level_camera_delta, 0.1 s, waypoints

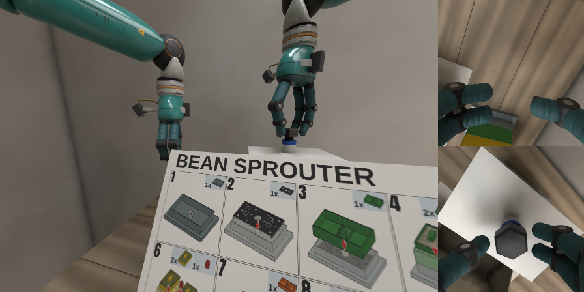R 151 24 311, 0 100 1, 85 0 53, 42, tips 0 -30 145, 12 29 147, -12 29 146. L -110 102 350, 0 100 0, -9 0 100, 33, tips 0 26 129, 12 -24 131, -12 -24 131. Base. Camera 314, 0 20 98, 100 0 0

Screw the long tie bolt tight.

R500501499500496500501t500501500i500499500m500500500 L499500500500500500501t500500500i500500500m500500500 B500500500
